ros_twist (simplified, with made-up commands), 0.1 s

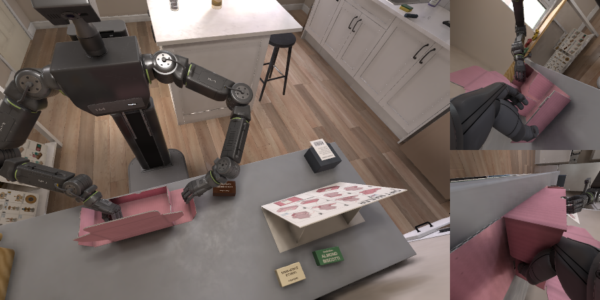R 500 -116 844, 77 -15 -62, 12 99 -9, 0, tips 14 36 101, 18 48 104, 3 49 104, -10 47 102, -23 49 92. L 484 208 898, 16 -27 -95, 6 96 -26, 41, tips 12 -15 105, 18 -68 106, 3 -68 106, -10 -67 102, -23 -72 92. Base. Camera 787 193 1689, -50 22 -84, 30 95 7

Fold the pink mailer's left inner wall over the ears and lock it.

right_twist: {linear: {x: 0.000, y: 0.000, z: 0.000}, angular: {x: 0.00, y: 0.00, z: 0.00}}
right_gripper: {position: 0.000}
right_thumb: {thumb_x: 0.000, thumb_y: 0.000, thumb_z: 0.000}
right_index: {index_x: 0.000, index_y: 0.000, index_z: 0.000}
right_middle: {middle_x: 0.000, middle_y: 0.000, middle_z: 0.000}
right_ring: {ring_x: 0.000, ring_y: 0.000, ring_z: 0.000}
right_little: {little_x: 0.000, little_y: 0.000, little_z: 0.000}
left_twist: {linear: {x: 0.000, y: -0.007, z: -0.022}, angular: {x: 0.00, y: 0.00, z: 0.00}}
left_gripper: {position: 0.031}
left_thumb: {thumb_x: 0.000, thumb_y: -0.021, thumb_z: 0.000}
left_index: {index_x: 0.000, index_y: 0.012, index_z: 0.000}
left_middle: {middle_x: 0.000, middle_y: 0.000, middle_z: 0.000}
left_ring: {ring_x: 0.000, ring_y: 0.000, ring_z: 0.000}
left_little: {little_x: 0.000, little_y: 0.000, little_z: 0.000}
cmd_vel: {linear: {x: 0.000, y: 0.000}, angular: {z: 0.00}}
